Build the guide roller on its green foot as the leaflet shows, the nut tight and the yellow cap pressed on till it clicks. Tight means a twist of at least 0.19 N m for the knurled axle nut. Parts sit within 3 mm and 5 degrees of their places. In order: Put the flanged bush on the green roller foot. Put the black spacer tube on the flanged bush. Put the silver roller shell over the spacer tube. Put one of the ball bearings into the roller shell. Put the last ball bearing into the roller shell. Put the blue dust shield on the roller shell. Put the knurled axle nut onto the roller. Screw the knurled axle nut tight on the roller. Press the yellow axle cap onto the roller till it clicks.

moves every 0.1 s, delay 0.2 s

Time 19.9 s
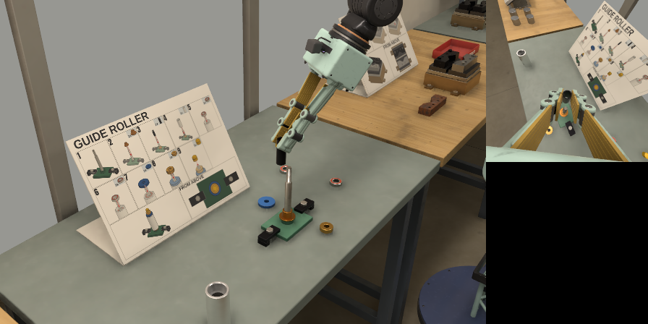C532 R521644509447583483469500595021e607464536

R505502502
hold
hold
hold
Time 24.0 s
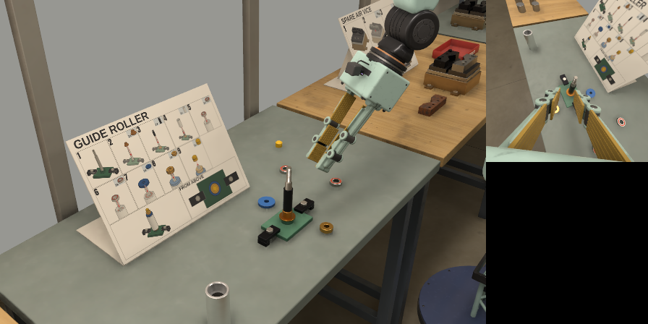C532 R541656509447582481466500594037e602470531

R469495456499495502500
R468495456498495502500
R468495455498495502500
R468495456498496503500
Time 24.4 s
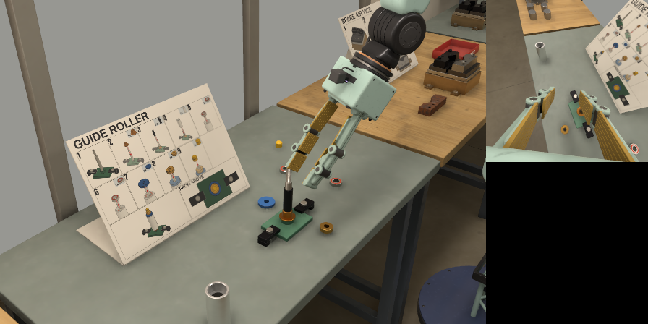C532 R529654490448582478460499592064e604471523

R468495456498496503500
R469496456498496503500
R468495456498496503500
R468495455498497503500
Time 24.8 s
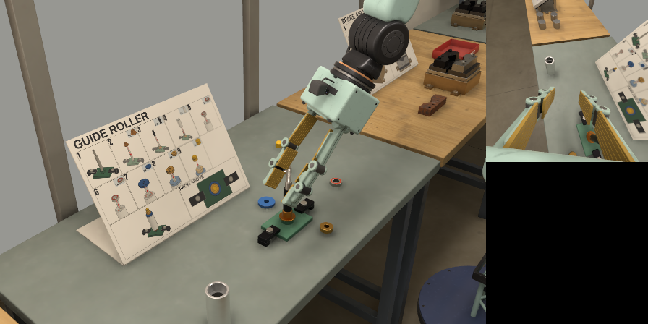C532 R516652471448581474455500589064e603475515

R468496456498497503500
R468500457498497503500
R469507457498497503500
R472519461498497503500
